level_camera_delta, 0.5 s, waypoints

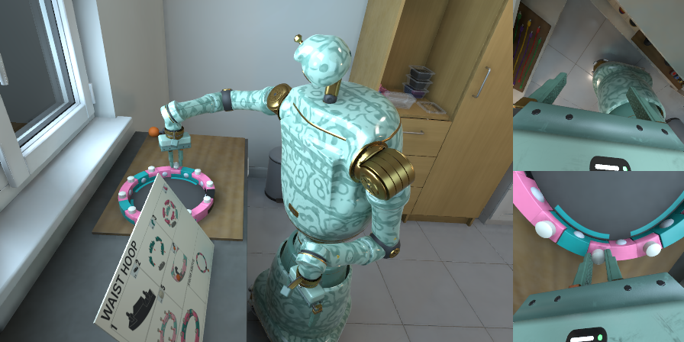R -257 684 1064, 0 100 -1, -90 -1 -43, 23. L 204 843 581, 0 100 0, -45 0 89, 110. Base. Camera 1533, 5 54 84, 100 -8 0

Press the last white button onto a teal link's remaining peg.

R500512500500500500477 L500500500 B500500500
